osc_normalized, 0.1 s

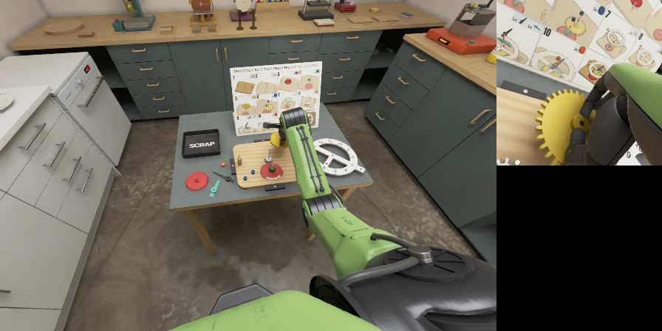R 645 -315 95, 3 -1 -100, 90 -43 3, 8, tips 18 31 106, 18 64 107, 7 45 63, -10 43 56. Base. Camera 123 -21 669, 59 -17 -79, -27 -96 0

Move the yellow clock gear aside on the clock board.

[0.007, -0.014, -0.096, 0.000, 0.000, 0.000, 1.00, 0.000, 0.000, 0.000, 0.000, 0.000, 0.000, 0.000, 0.000, 0.000, 0.000, 0.000, 0.000, 0.000, 0.000, 0.000]
